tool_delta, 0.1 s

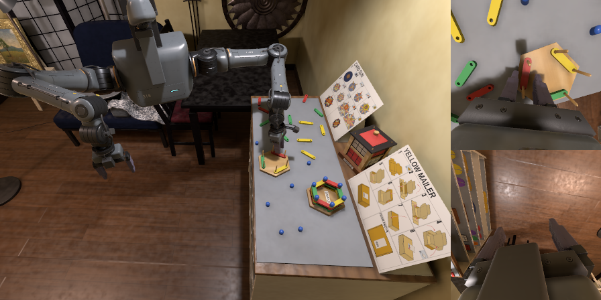R -441 733 556, 0 100 0, -96 0 -28, 94. L 240 938 835, 17 98 -11, -51 0 -86, 32. Base. Camera 1011, -3 75 66, 100 4 0

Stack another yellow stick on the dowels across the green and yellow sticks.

R500500500 L526487478499494506500 B500500500
